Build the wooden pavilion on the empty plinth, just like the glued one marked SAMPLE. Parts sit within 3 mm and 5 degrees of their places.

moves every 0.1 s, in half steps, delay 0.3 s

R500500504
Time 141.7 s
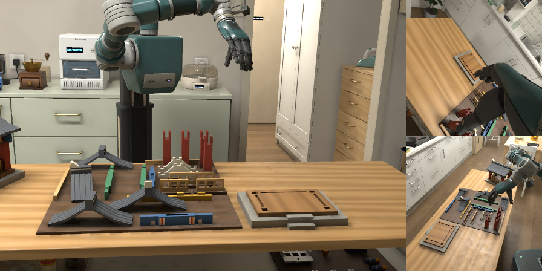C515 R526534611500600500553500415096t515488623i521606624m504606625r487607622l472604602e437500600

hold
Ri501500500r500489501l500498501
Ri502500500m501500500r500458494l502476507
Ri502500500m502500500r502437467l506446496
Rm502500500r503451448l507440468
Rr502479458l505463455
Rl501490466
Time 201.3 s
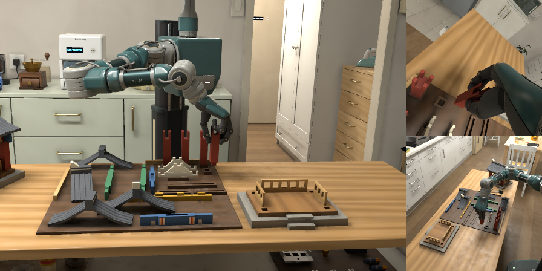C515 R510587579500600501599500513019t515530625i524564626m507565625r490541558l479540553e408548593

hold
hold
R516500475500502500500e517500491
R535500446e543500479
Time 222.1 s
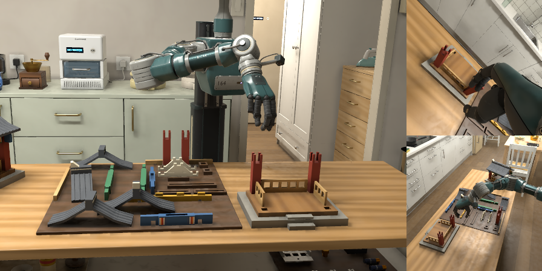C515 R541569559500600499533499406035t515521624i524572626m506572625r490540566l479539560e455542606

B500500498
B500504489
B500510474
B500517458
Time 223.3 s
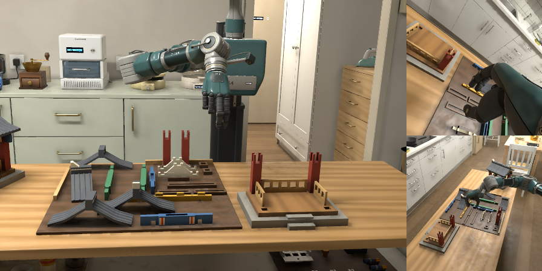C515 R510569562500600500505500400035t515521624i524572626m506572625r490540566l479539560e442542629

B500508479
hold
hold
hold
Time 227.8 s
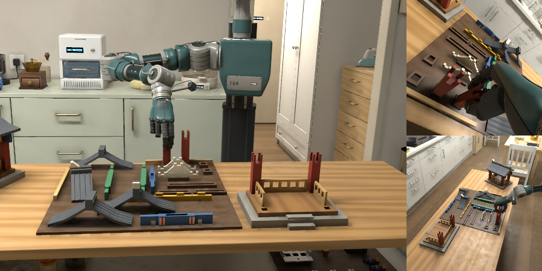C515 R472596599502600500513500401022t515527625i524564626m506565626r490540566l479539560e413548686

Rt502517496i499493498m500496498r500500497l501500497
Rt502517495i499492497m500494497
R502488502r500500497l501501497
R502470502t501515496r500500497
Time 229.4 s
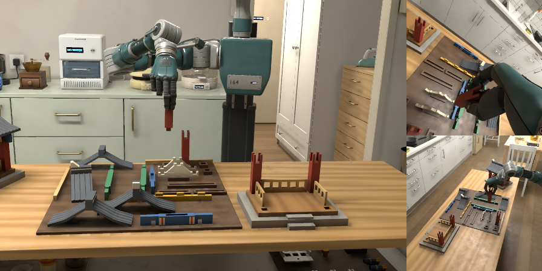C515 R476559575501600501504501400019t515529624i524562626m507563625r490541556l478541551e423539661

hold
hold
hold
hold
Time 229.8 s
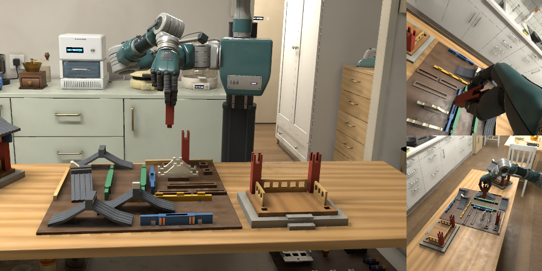C515 R477555567500600500502500400019t515529624i524562626m507563625r490543556l478542551e429537653

B501500502
B507505511
B519514528
B531524546
R511502491502500502500t503515496m499494498 B538530558
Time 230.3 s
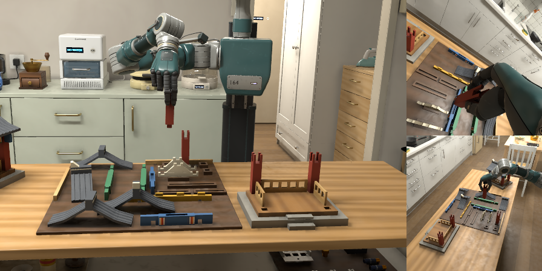C515 R478555567500600500502500400019t515529624i524562626m507563625r490543556l478542551e429537653

R508502496 B538531559
B533526550
B522517534
B509507514
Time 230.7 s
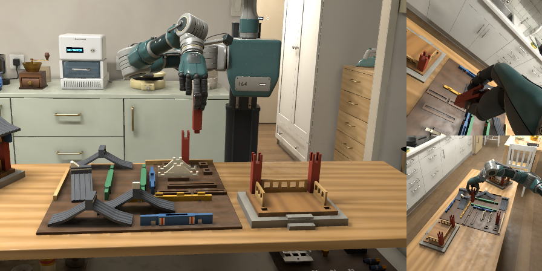C515 R503555549500600500513500401019t515528624i524562626m507563625r489543556l478542551e445537629

hold
hold
hold
hold
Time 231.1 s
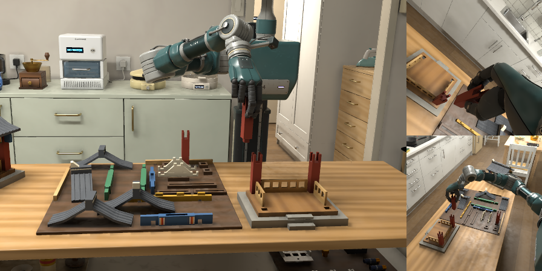C515 R530556535500600500524500403019t515528624i524562626m506563625r489543556l478542551e462537609

hold
hold
hold
hold
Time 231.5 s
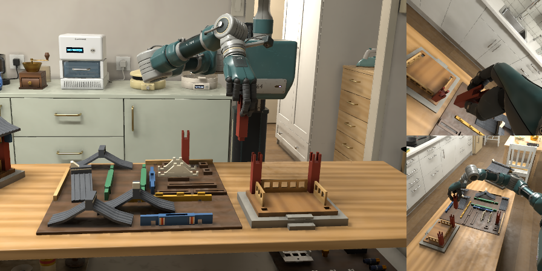C515 R527555537500600500524500403019t515528624i524562626m506563625r489543556l478542551e461537610

R512506475500502500500
R525514446500506500500
R535526426500508502500
R535532418500510502500
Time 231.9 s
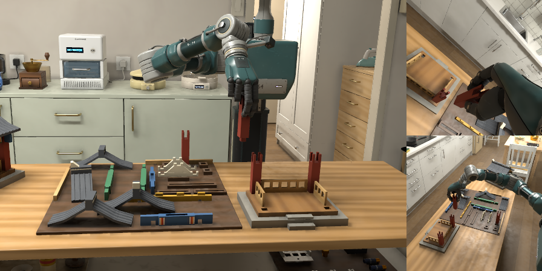C515 R528555536500600500524500403019t515528624i524562626m506563625r489543556l478542551e462537610

R535540416500512500500
R531548420498512500500
R526564434498512502500
R521576453498512502500e549522485
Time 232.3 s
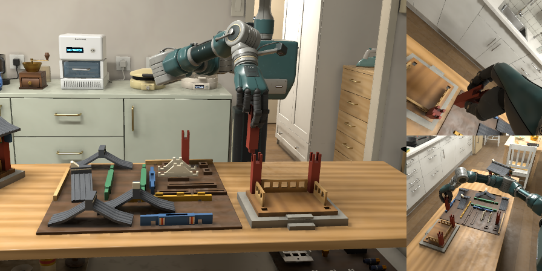C515 R533559524500600501520501402019t515528624i524562626m506563625r489543556l478542551e473538602

R512580475498508500500
R504576494
R498564502
R500548504
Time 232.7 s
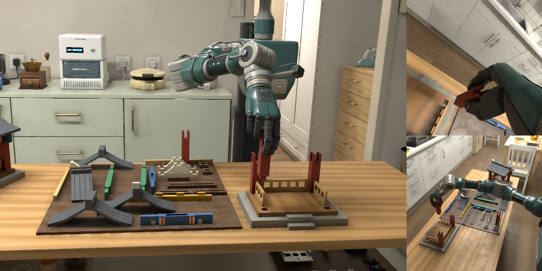C515 R539573507500600502510502401019t515528624i524562626m506563625r489543556l478542551e487541596

R502526504
hold
hold
hold
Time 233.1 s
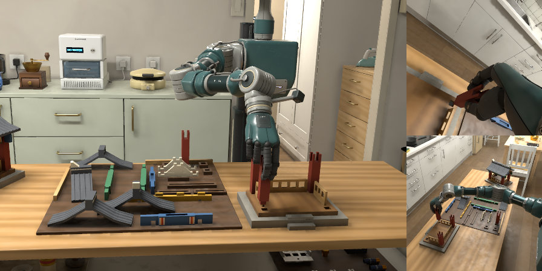C515 R539587506500600501509501400019t515528624i524562626m506563625r489543556l478542551e488548597

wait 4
R502500506
R504502508500498500500
R507502512500496498500
R509502511t501515496
R506506508498498498500
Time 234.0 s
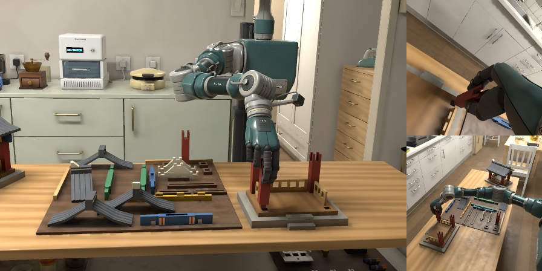C515 R540588506500600501509501400019t515528624i524562626m506563625r489543556l478542551e487548597

R504510504
R502510502
R502510502
R502510502
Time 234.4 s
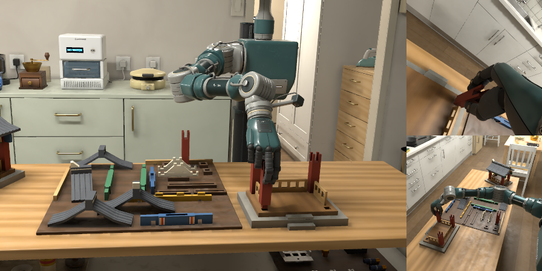C515 R541590508501600500511500401019t515528624i524562626m506563625r489543556l478542551e486550598

R502510504
R502506504
hold
hold
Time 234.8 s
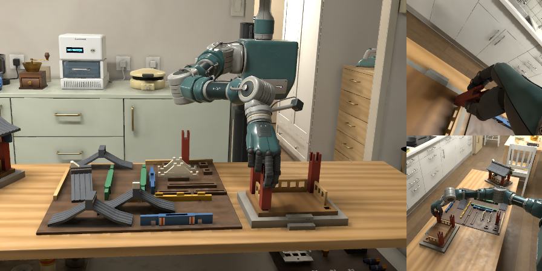C515 R541592507501600500511500401019t515528624i524562626m506563625r489543556l478542551e486551598

Rt501509498i499495499m500496499
Rt500502500i500499500m500499500
Rt500499500i500501500m500501500
Rt500499500i500501500m500502500
Rt500498500i500502500m500502500
Rt500498500i500503500m500503500
Rt500493500i500509500m500507500r500498502l500499502
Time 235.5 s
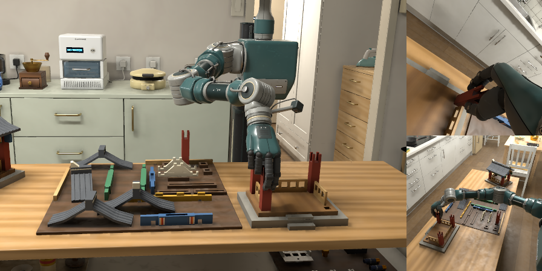C515 R541593507501600500511500401021t515527625i524563626m506564626r489543556l478542551e486551598

Rt500495500i500507500r500499504l500499503
Rt500497500r501497504l501497504
Rr500499506l501499505
Rr500500504
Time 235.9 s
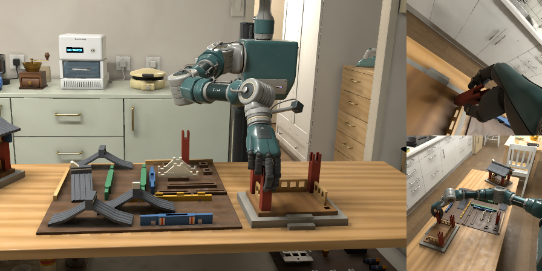C515 R541593507501600500511500401033t514522625i524570626m506570626r490542557l478541552e486551598

Rr500500504l500500503
R500492502r500500502
R500474502r500500502l500500502
R502452502r500500502
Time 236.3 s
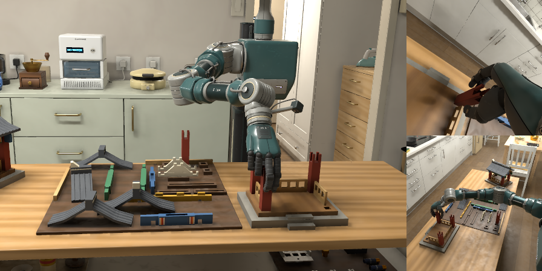C515 R541593508501600500511500401036t514521625i524572626m506572626r490541563l478539557e486551598

R502432502l501500501e504466494
R499420512500496500500e494462496
R488422537500484502500e466468508
R480436561500474502500e441480522
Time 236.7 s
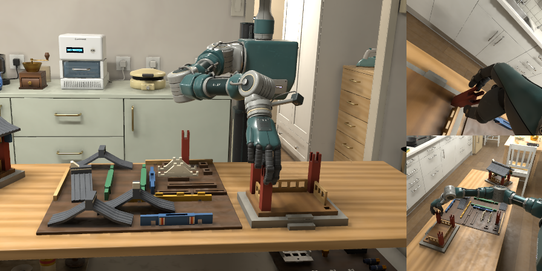C515 R541587507501600500511500401036t514521625i524572626m506572626r490540566l478539559e486549598

R475454574500474502500
R475472576500478500500
R480484567502484500500
R485490551502490500500
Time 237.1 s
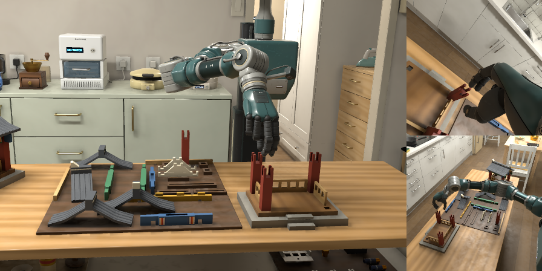C515 R538573514500600500521500402036t514521625i524572626m506572626r490540566l479539560e479543600

R494496526
hold
R502500502
hold
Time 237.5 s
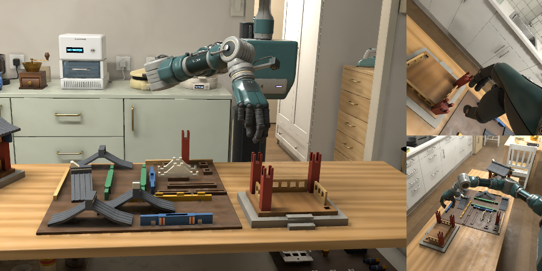C515 R533569528500600499533499406036t514521625i524572626m506572626r490540566l479539560e467543606

B499501498
B494504488
B487508473
B480514456
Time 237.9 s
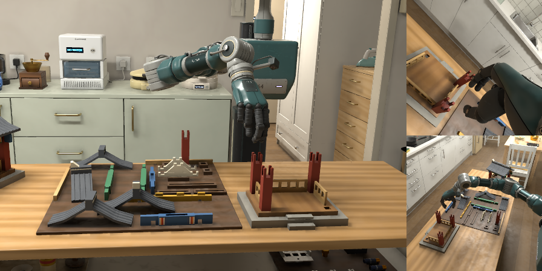C515 R533569528500600500533500406036t514521625i524572626m506572626r490540566l479539560e467543607

B475519443
B471523433
B469524429
B468524428
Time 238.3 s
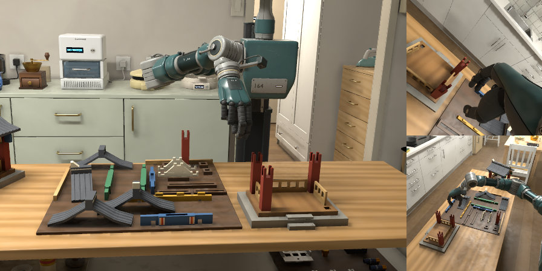C515 R521569537500600500524500403036t514521625i524572626m506572626r490540566l479539560e463543618

B470523432
B473521439
B478517449
B484512463
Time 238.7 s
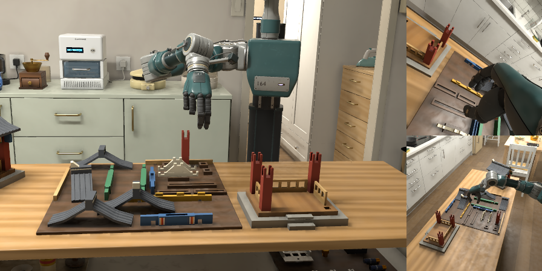C515 R498569561500600500503500400036t514521625i524572626m506572626r490540566l479539560e457543651

B492506479
hold
hold
hold
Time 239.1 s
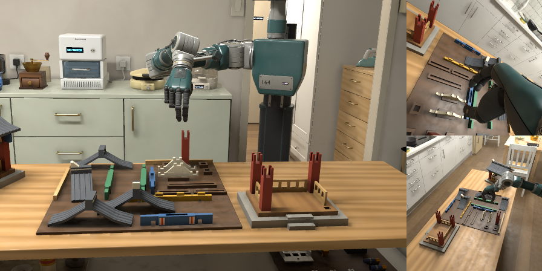C515 R486569578500600500490500400036t514521625i524572626m506572626r490540566l479539560e458543677

R506496504500498502500
hold
hold
hold
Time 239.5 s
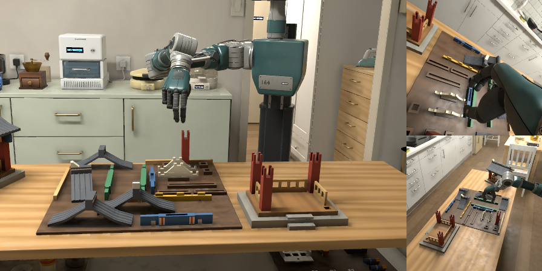C515 R485569579500600500490500401036t514521625i524572626m506572626r490540566l479539560e458543678

hold
R506504526500496500500
R509508554500490500500
R509514572500484500500
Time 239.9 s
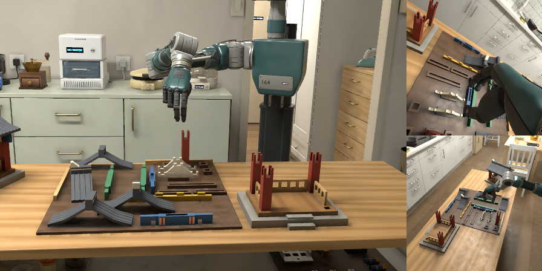C515 R485569579500600500490500400036t514521625i524572626m506572626r490540566l479539560e458543678

R509518576500480500500
R510524569500480498500
R510528558500480498500
R507532540502484500500
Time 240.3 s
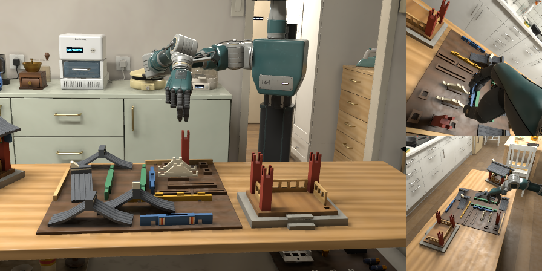C515 R486571590499600500499500400036t514521625i524572626m506572626r490540566l479539560e454544686

R504530524502488500500
R505518510
R504506504
hold
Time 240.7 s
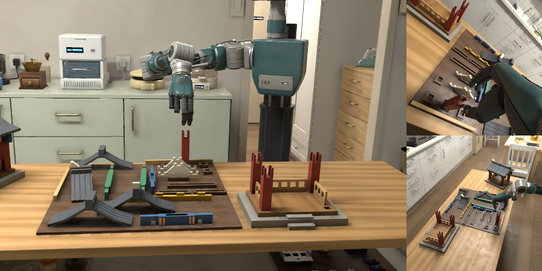C515 R487577601500600500511500401036t514521625i524572626m506572626r490540566l479539560e450547698

hold
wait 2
R500500500
hold
R502498500
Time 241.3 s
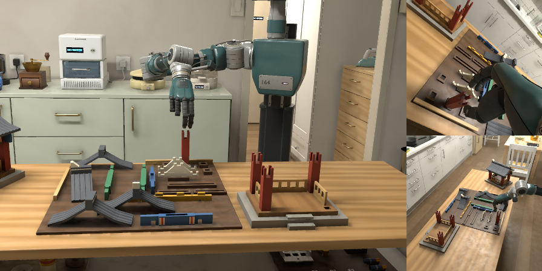C515 R487579601500600500513500401036t514521625i524572626m506572626r490540566l479539560e450548699

hold
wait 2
R504524500500498498500
R504548500
R502564500500500498500e501514508
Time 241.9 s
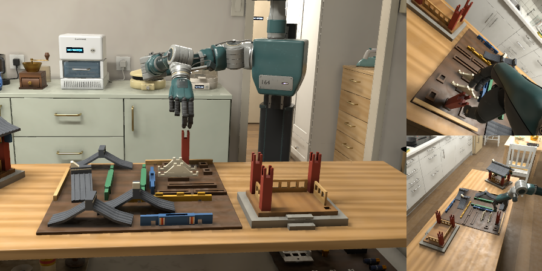C515 R487579601500600500513500401036t514521625i524572626m506572626r490540566l479539560e450548699

R502562500e501518510
R502552502e501518510
R502540502
R502520502
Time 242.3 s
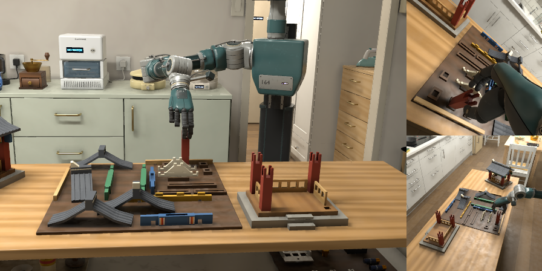C515 R487589601502600500514500401036t514521625i524572626m506572626r490540566l479539560e450550700

hold
hold
Rt501504500i499495500m500496500
Rt501506500i499493500m500494500
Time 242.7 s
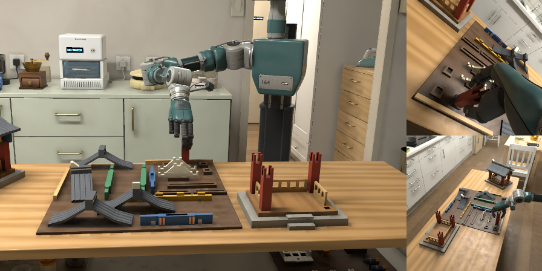C515 R487596601502600500513500401036t514521625i524572626m506572626r490540566l479539560e450553701

Rt500506500i500493500m500494500
Rt500505500i500493500m500494500
Rt500505500i500493500m500494500
Rt500500499i500497500m500494500
Rt500504499i500496499m500498499
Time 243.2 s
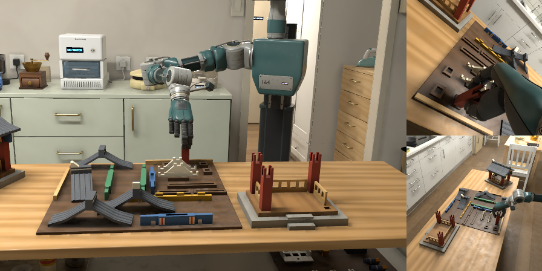C515 R487596601502600500513500401024t515527625i524565626m506566626r490540566l479539560e450553701

Rt501511498i499494498m500497498r500500498l500500499
Rt502517496i499493497m499496497r500500497l500500497
Rt502517495i498492497m499494497r500500497l501500497
R502496502r500500497
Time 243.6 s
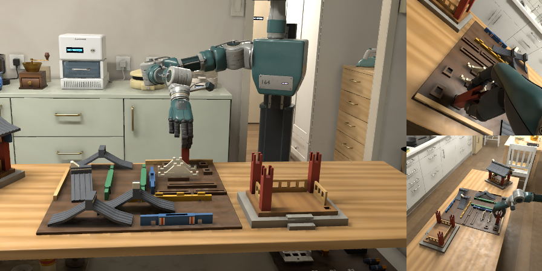C515 R487596601502600500513500401021t515526625i524562626m507562626r490540566l479539560e450553701

R502482502r500500497l501501497
R504462500t501515496i499491497r500500497
R504440498
R503424492500502500500r500501497l500500498
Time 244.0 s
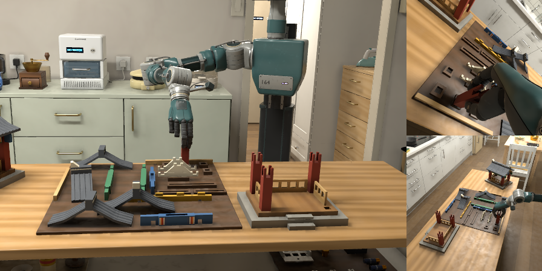C515 R487596601502600500513500401019t515528624i524562626m506563625r490540562l479539556e450553701

R503412482500508500500
R502404468500514502500
R501406454500518502500t502515496r500501498l500501498e516462441
R502416444500518502500
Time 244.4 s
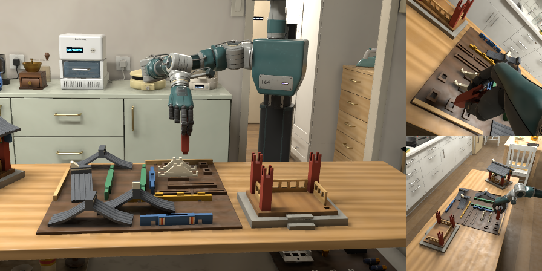C515 R487583600502600500512500401019t514528624i524562626m506563625r490541559l479540553e450550699

R502428438500518502500
R500440438500516502500r499501499l500501499
R500454444500512502500
R501468454500510502500
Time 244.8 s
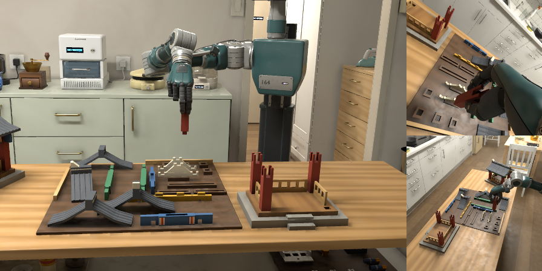C515 R487564589501600500500500400019t514528624i524562626m506563625r490542557l479541551e453543688

R502482474
hold
hold
hold
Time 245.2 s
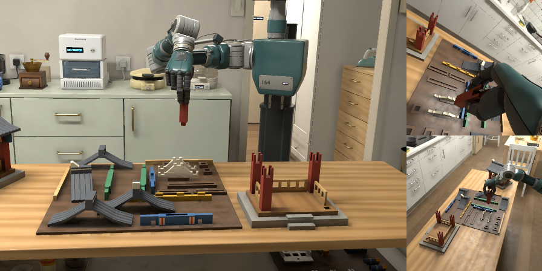C515 R487556578500600501491501400019t514528624i524562626m506563625r490542556l478542551e460537675

B501500501
B503502509
B507506523
B512512540
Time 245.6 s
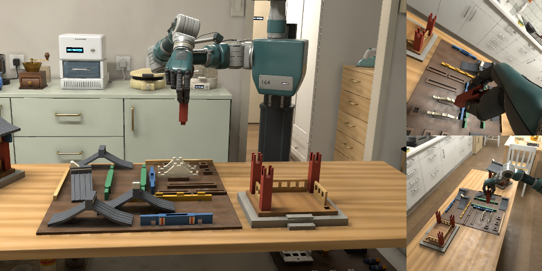C515 R487555578500600500491500400019t514528624i524562626m506563625r490542556l478542551e460537674

B517517554
B521520564
B522521570
B522522572
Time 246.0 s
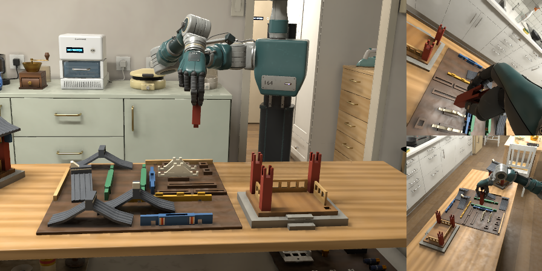C515 R500555567500600500499500400019t514528624i524562626m506563625r490542556l478542551e465537664

B521521569
B519519562
R500498504498500500500 B516516552
B512512539
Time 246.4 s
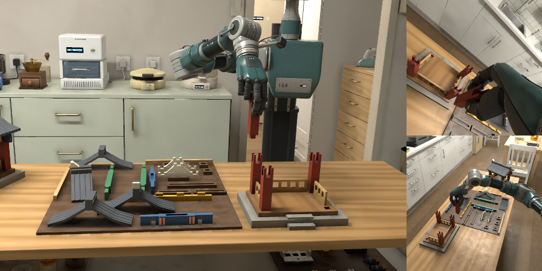C515 R535556546500600501517501401019t514528624i524562626m506563625r490542556l478542551e485537632

B507506522
hold
hold
hold
